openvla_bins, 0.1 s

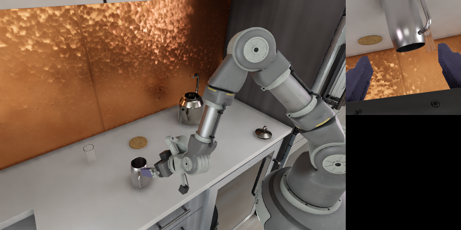R -68 189 779, -62 22 75, -68 34 -65, 94. Camera 751, 0 -83 -56

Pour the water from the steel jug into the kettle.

125 138 129 138 135 137 255
